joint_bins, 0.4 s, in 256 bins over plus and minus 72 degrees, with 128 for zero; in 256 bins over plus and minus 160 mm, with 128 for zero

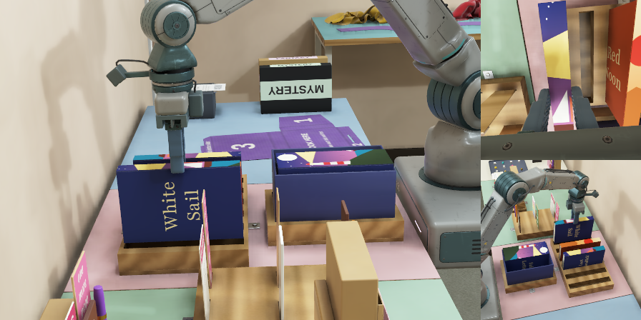R joints -25 32 0 80 0 67 24, 594 244 984, 0 0 -100, 2 -100 0, 26. Torso joints 459. Camera 459 1358 1379, 3 -94 -33, -100 -2 -4

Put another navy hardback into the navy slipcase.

129 116 128 123 128 145 127 0 128
